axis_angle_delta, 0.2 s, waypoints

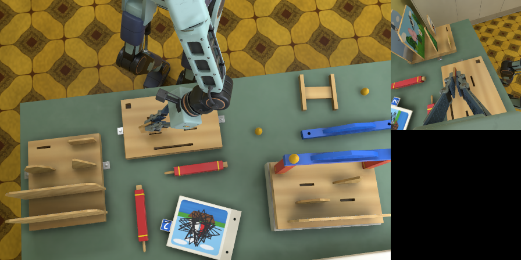R 420 160 127, 33 -54 -77, -85 -53 1, 5. Camera 634 395 1194, -23 -10 -97, -42 91 0

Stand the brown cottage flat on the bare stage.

position: 0.0 0.0 -0.5; gripper: 0.0
